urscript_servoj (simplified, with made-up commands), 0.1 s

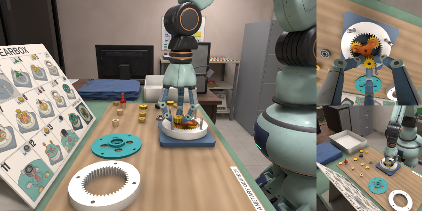R joints -27 15 124 -6 34 -57, 331 175 77, 0 0 -100, 2 100 0, 24, tips 0 -20 146, 17 10 146, -18 10 146. Torso joints 270. Base. Camera 286 726 288, 18 -93 -31, -98 -19 1
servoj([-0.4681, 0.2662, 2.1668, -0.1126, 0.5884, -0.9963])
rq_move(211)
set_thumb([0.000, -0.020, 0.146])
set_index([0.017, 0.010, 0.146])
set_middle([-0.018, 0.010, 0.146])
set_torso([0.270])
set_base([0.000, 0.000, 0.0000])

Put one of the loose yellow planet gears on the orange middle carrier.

servoj([-0.4651, 0.2755, 2.1679, -0.1138, 0.5783, -0.9980])
rq_move(237)
set_thumb([0.000, -0.013, 0.143])
set_index([0.009, 0.005, 0.142])
set_middle([-0.009, 0.005, 0.142])
set_base([0.000, 0.000, -0.0001])
